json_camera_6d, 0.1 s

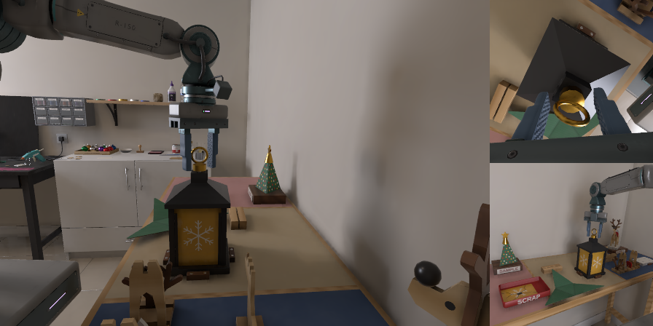R -94 0 531, -4 98 19, -75 10 -65, 48. Camera 327, 3 -98 -20
{"arm": {"position": [-0.094, 0.000, 0.531], "rotation": [0.661, 0.166, -0.732, -0.750, 0.099, -0.654], "gripper": 0.048}}

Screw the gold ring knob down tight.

{"arm": {"position": [-0.094, 0.000, 0.531], "rotation": [0.934, 0.105, -0.342, -0.356, 0.170, -0.919], "gripper": 0.048}}
